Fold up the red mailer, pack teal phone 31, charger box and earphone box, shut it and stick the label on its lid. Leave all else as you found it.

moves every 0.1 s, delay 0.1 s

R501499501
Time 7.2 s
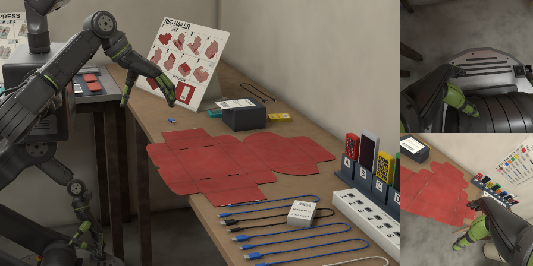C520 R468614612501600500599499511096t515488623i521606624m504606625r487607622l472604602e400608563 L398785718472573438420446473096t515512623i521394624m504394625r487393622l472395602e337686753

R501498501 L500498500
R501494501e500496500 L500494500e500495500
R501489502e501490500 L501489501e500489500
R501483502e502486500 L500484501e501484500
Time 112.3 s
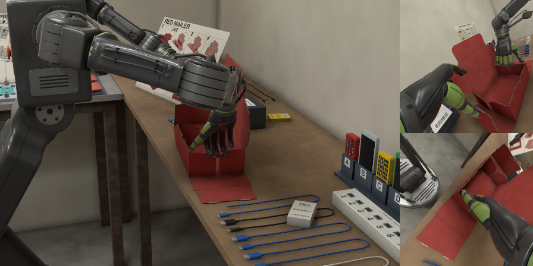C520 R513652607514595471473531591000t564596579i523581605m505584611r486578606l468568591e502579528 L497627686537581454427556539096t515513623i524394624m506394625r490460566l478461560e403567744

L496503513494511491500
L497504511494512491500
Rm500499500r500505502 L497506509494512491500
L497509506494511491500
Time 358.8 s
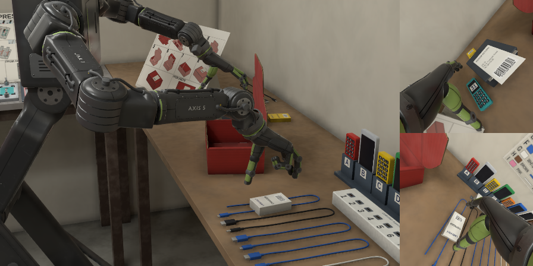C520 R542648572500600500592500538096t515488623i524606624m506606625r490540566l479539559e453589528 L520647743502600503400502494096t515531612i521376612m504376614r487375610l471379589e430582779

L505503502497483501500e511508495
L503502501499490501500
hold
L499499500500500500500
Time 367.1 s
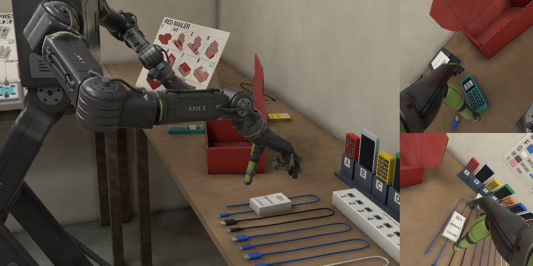C520 R542648572500600500592500538096t515488623i524606624m506606625r490540566l479539559e453589528 L489657703500600500400500510096t515517620i521387620m504386621r487385618l472389597e432595775

L497495502500519500500t500498501i500502501m500501500r500503501
L497495502499519500500t500489503i500506502m500504501r500504502l500504503
L497495502499519500500t500502501i500502502m500503503
L497494502500519499500t500500501i500503502m500504503r500504502l500504502
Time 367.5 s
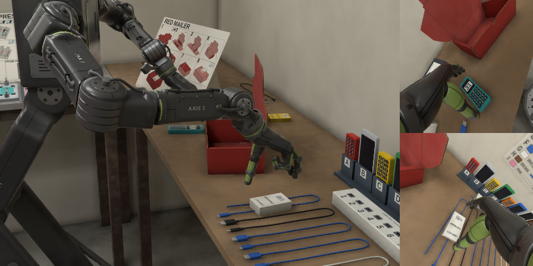C520 R542648572500600500592500538096t515488623i524606624m506606625r490540566l479539559e453589528 L488655704500600500408500538096t515513622i521390622m504389622r488390620l472392600e429587778

L497494502500519500500t500502500i500502502m500504502
L497495502500519500500t500492502i500504501m500503500r500504501l500503502
L498496501500519500500t501477504i500511503m500506500r500503500
L498497501500519500500t500498500i500503501r500504500l500501501
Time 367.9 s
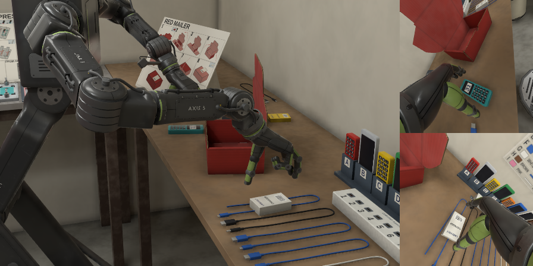C520 R542648572500600500592500538096t515488623i524606624m506606625r490540566l479539559e453589528 L487653705500600500422500563096t515511623i521394624m504394625r488394622l472396602e427581780

L499499500500519500500t500502500i500502501m500502501r500503500l500502501
L499500500500519500500t500506499m500502501r500504500l500503502
L499500500499519500500i500503500m500503500
L499500500500519500500t500497500i500504500m500505500r500504500
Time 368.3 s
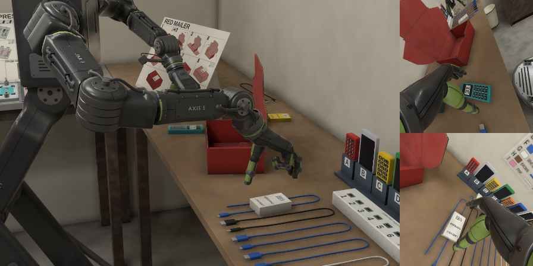C520 R542648572500600500592500538096t515488623i524606624m506606625r490540566l479539559e453589528 L487653705500600500443500582092t515506625i521399626m504398625r488399622l472399604e429580780

L499500500500519500500t500501500i501500500m499500500l501502501
L499500500500519500500t500489501i500505501m500503500r500504500l500503501
L499500500500519500500t500497500i500504500m500504500
L499500500500519500500t500489501i500506501r500504500l500502501
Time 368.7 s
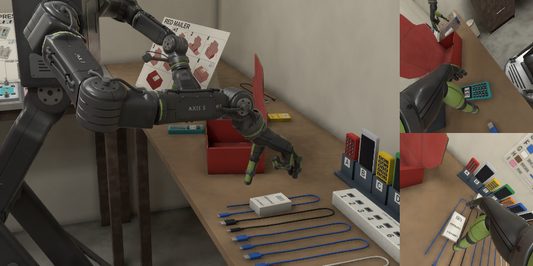C520 R542648572500600500592500538096t515488623i524606624m506606625r490540566l479539559e453589528 L487653705500600500468500595086t515503625i521402626m504401625r488403622l472403606e432581779

L499500500500519500500t500501499i500501499m500504500l500502501
L499500500500518500500t500495500i500502500
L499500500500511500500t501478499i500511500m500507500
Lt500496500i500502500m500503500
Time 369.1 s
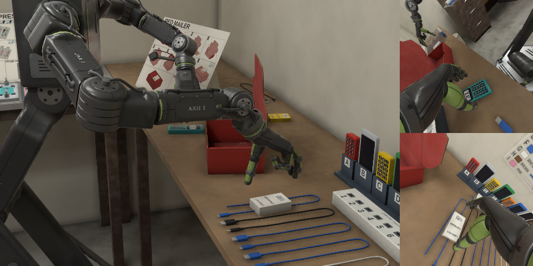C520 R542648572500600500592500538096t515488623i524606624m506606625r490540566l479539559e453589528 L487654705500600500495500600074t515496625i521407626m504407625r488407622l472406607e436584777

Lt501484498i500510500m500506500
Lt499516499i500494499m500497500
hold
hold
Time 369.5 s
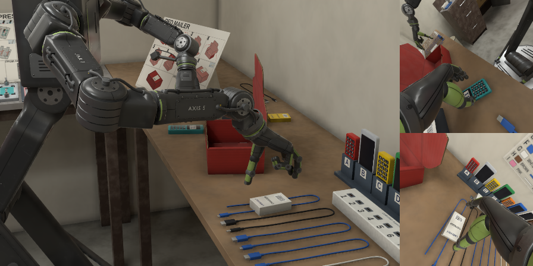C520 R542648572500600500592500538096t515488623i524606624m506606625r490540566l479539559e453589528 L487654705500600500498500600054t516483625i521415626m504412625r488407622l472406607e437584777

R499502500t500502500i500499500m500499500 L499501500t500505499m500499500
R499516501500501500500t500501500 L499515501500498499500t500502500i500498500m500499500l500499500
R499530501500503500500 L498528501500496499500t501500500i500501500m500501500r500502500l500501500e502508497
R499529502i500501500 L498527500500496500500t500495500i500504500m500502500e504507497
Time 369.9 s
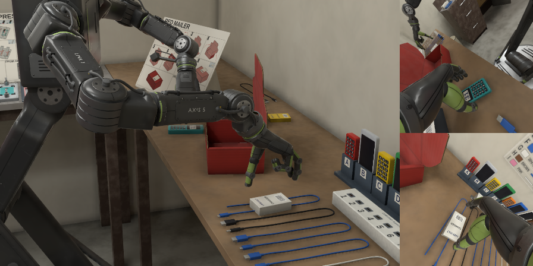C520 R542649572500600500593500538096t515489623i524605625m506606625r490540566l479539559e453590528 L487654705500600500498500600075t515498624i521408625m504408625r488407622l472406607e437585777

R499520501i500500501 L499517500t500496500i500505500m500505500r500504500l500504501
R499514500 L499508501t500489500i500512500m500512500r500512500l500512501
R499511500t500502501i500497501m500498500 Lt500489500i500512500m500512500r500512500
R499509500 L499499500t500490500i500512500m500512500r500512500l500508499
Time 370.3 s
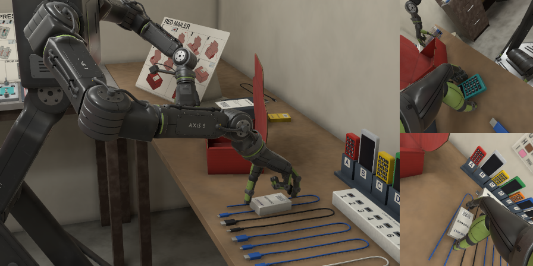C520 R542660572500600500593500536096t515489623i524605625m506605625r490540566l479539559e454595531 L486665705500600500493500600068t515495625i521412625m504411625r488410622l473412610e438587776

R499506500m500498500 Lt500490500i500505500r500505500l500506499
R499502500 Li500505500m500505500r500505500l500503500
Lt500495499m500502499r500506500l500504500
R499499500 Lt501478495i500513497m500506498r500503499
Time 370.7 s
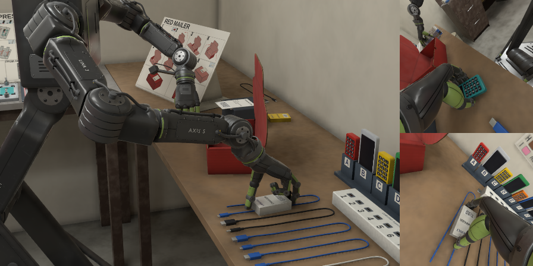C520 R542664572500600500593500536096t515490624i524602625m506603625r490540566l479539559e454596531 L486665705500600500493500600045t515484625i521424625m504424626r488423622l473425609e438587776

Rt500507500i500494500m500494500 Lt503462488i499521495m500510497r500505499
Rt500513500i500488500m500488500 Lt503457485i499523494m500511497r500506499
Rt500512500i500489500m500488500 Lt503456483i499526492m501515496l500502500
Rt500504501i500500501m500498500 Ll500504500
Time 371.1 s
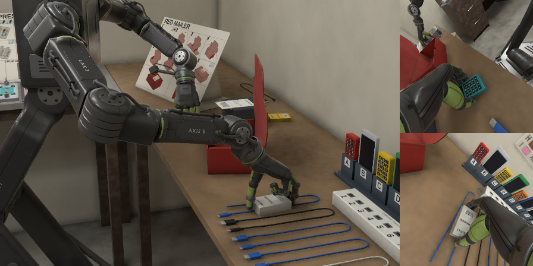C520 R542664572500600500593500536084t515498624i523596626m506597625r490540566l479539559e454596531 L486665705500600500493500600042t516482624i521425625m504425625r487425622l473427609e438587776

Rt501521502i499493502m500492500r500500498l500500498 Lt502459485i500526493m501514496
Rt502540498i499483501m500483499r500500497 Lt501464488i500522494m500513497
Rt503548494i499476500m500478498l501500497 Lt500470492i500519496m500510498r501505499
Rm500477498r500500497 Lt499476494i500515497m500509498r501504499
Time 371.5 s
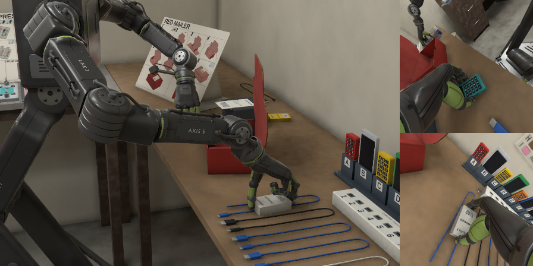C520 R542664572500600500593500536079t515501625i523595626m506595625r490540564l479539558e454596531 L486665705500600500493500600042t516482624i521426625m504425625r487425622l473431609e438587776

Rt503546493i499476500m499476497r500500497l501501498 Lt498481496i500513498m501507499
Rr500500497l500500498 Lt498484497i500511498m501506499r500503499
Rr500500497l500500498 L499498500t498485497i500510498r500502500
L499492500t499481496i500511498
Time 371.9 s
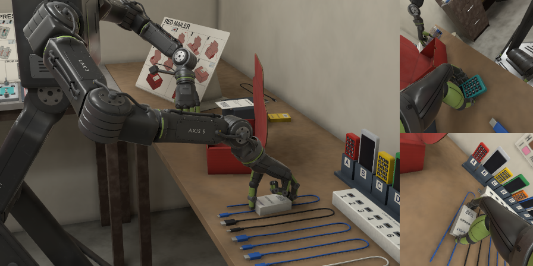C520 R542664572500600500593500536077t515502625i524594626m506595625r490540561l479540555e454596531 L486665705500600500493500600043t515484625i521426626m504425626r488425622l473431609e438587776

R499498500r500501497l500501498 L500484500t500474494i499514497m500508498r500503499
R499492500e501494498 L500473500t502466490i499518495m500510497r500505499
R499484500 L499465500t502463489i499520495m500511497
R499473500r499501499l500501499 L499461500t502463489i500521495m500512497l500501500
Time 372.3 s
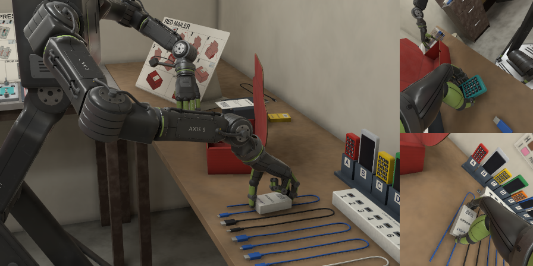C520 R543662572500600500593500536077t515502625i524594626m506595625r490541558l479540552e454595531 L487657705500600500493500600042t515483624i521427625m504426625r487425622l473431609e437585777

R499465500 L499464500
R499461500 L499477500t502466490i499519495m500511497
R499463500t502545493m500476497r500501499l500501499 L499491500t502470492i499517496m500510497
R499476500 Lt501475494i499514497m500508498r501503499
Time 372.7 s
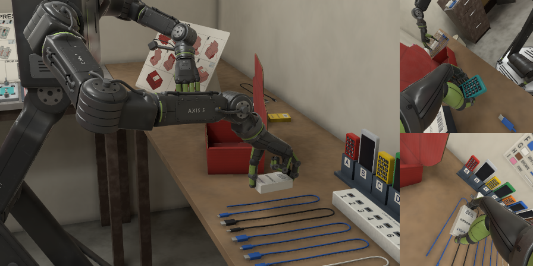C520 R542650572500600500593500536077t515502625i524594626m506595625r490542557l478541552e453590528 L486645705500600500493500600042t515483624i521427626m504426625r487425622l473431609e435580779

Lt501478495i500513497
Lt500479496i500512497m501507498
Lt500480497i500511498r500502500
L500498498t500477496i500512498
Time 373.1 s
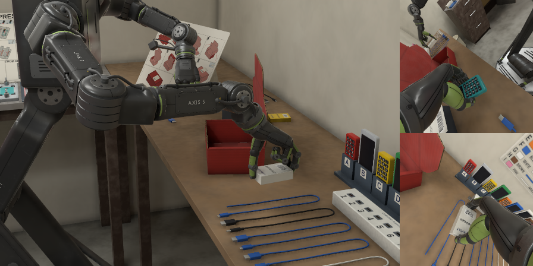C520 R542644572500600500593500536077t515502625i524594626m507595625r490542556l478542551e453588527 L486645705500600500493500600043t515484624i521427625m504426625r488425621l473431609e435580779

L507493488t501473494i499514497m500508498
L516489476t501471493i499515497r500503499
R500499500 L525488465500501500500t501472494
L530490458
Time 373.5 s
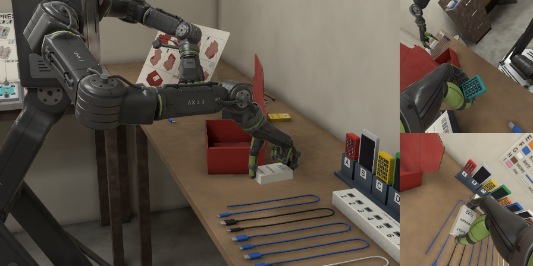C520 R542644572500600500593500536077t515502625i524594626m507595625r490542556l478542551e453588527 L490643700500600500493500600042t515484625i521427626m504426625r488425622l473432609e440582777

L531493454e547513470
L530495454e546510466
L529495454500501499500t501474494i500514497r500502500e543509463
L528496453e540508460
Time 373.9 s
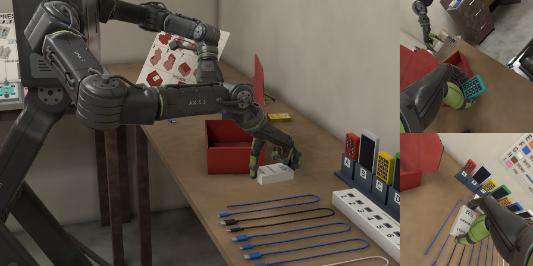C520 R543644572500600500593500536077t515502625i524594626m507595625r490542556l478542551e453588528 L505640679499600500495500600042t515484625i521427626m504426625r488425621l473432609e459588764

L527497452500501499500t501476495e537506458
L527499453e533504456
L526503455
L523509460
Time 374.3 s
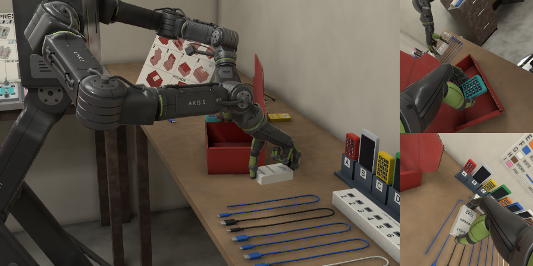C520 R542644572500600500593500536077t515502625i524594626m507595625r490542556l478542551e453588527 L518639658500600501496499600042t515484625i521427626m504426625r488425622l473432609e476591746

L513523476
L504535493
L499542502
L498540503
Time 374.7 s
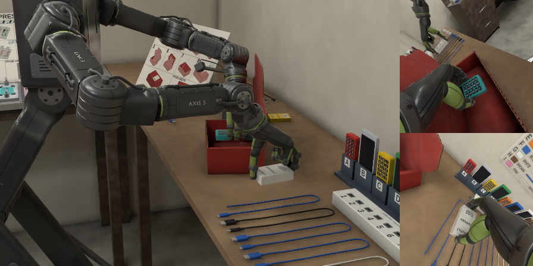C520 R542644572500600500593500536077t515502625i524594626m507595625r490542556l478542551e453588527 L523651649500600501496499600042t515484625i521427626m504426625r488425622l473432609e481595733

L498528502
L499516501
L500509501
L499508501t500482497i500510498m500506499e501501497
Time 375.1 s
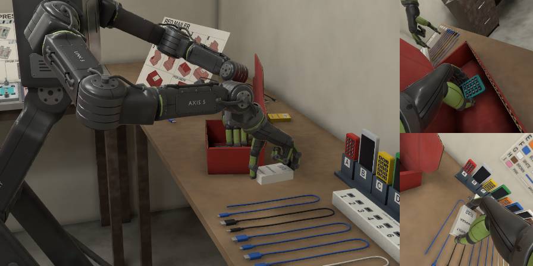C520 R542644572500600500593500536077t515502625i524594626m507595625r490542556l478542551e453588527 L523662649500600500496500600042t515484625i521427626m504426625r488425622l473432609e478602731

L499504501500501500500t500494499i500503499m500502499r500501500
L499500501t500501500i500499500m500499500r500499500l500499500
Lt500503500i500497500m500497500r500496500l500496500
Lt500504500i500495500m500495500r500494500l500494500
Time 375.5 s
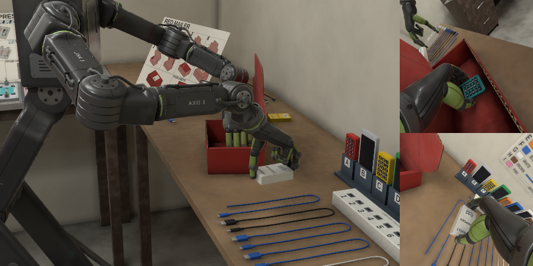C520 R542644572500600500593500536077t515502625i524594626m507595625r490542556l478542551e453588527 L523664649500600500497500600045t515486625i521426626m504425625r488425622l472431609e478602730

Lt500511500i500485500m500487500r500489500l500483500
Lt500508500i500484500m500490500l501485500
Lt500504500i500487499m500492500
Lt500499500i500498500
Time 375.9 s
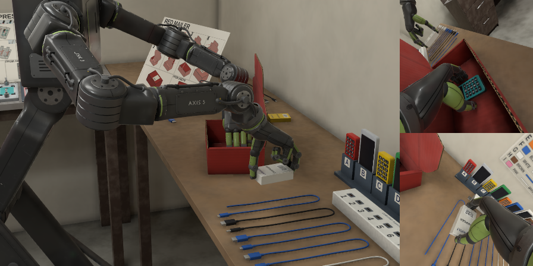C520 R542644572500600500593500536077t515502625i524594626m507595625r490542556l478542551e453588527 L523664649500600500497500600066t515494625i521412626m504415625r487414622l472415610e478602730

Li500504500m500497500l500498500
Ll499498500
Lm500499500
L499498501
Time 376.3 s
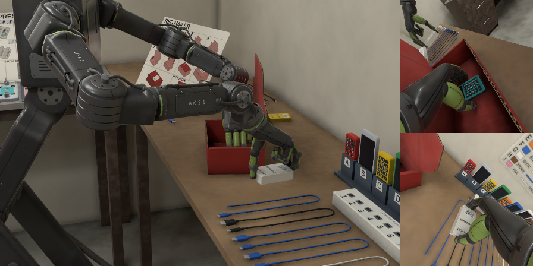C520 R542644572500600500593500536077t515502625i524594626m507595625r490542556l478542551e453588527 L523664649500600500497500600067t515494625i521412626m504411625r487413622l473411609e478602730

L499494501
L499488501m500501500
L499485501
L499483501t500502500i500499500m500499500r500498500l500498499
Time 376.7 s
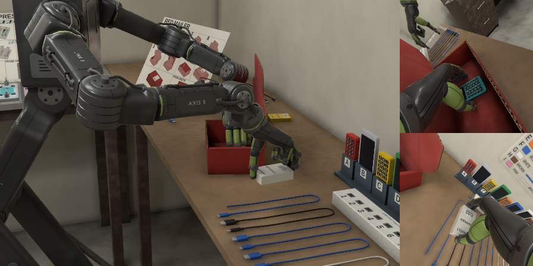C520 R542644572500600500593500536077t515502625i524594626m507595625r490542556l478542551e453588527 L523662649500600500497500600066t515494625i521413626m504411625r487413622l472411609e479601731

L499473501m500499500
L499462500t500503500i500497500m500498500r500497500l500497499
L499457501
L498460504500499500500t500507500i500493500m500493500r500493500l500492497
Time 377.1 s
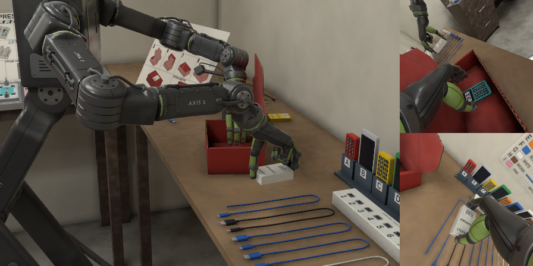C520 R542644572500600500593500536077t515502625i524594626m507595625r490542556l478542551e453588527 L523649649500600500497500600070t515496625i521411626m504411625r487410622l473410609e480597733

L493475516500496500500t500515499i500489500m500484500r500487500l500490496e497486519
L488492531500493500500m500486500l500492496
L486501545500489500500i500493500r500491500l499492496
R497497503 L486501552499487500500i500495499
